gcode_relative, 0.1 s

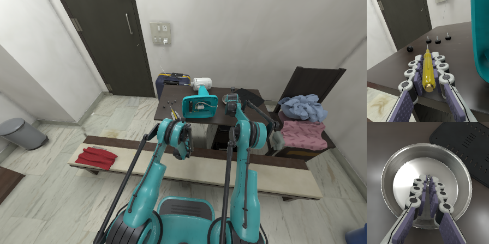R 919 -311 42, 71 -24 -67, -32 -95 0, 6. L 748 141 16, 89 46 -4, 46 -89 0, 14. Camera 53 6 766, 64 6 -77, 9 -100 0

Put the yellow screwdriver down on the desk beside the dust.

T1 G91 G1 X-0.2 Y0.4 Z-0.7 A0.0 B0.0 C0.0 S0.2
T2 G91 G1 X0.0 Y0.0 Z0.0 A0.0 B0.0 C0.0 S0.0
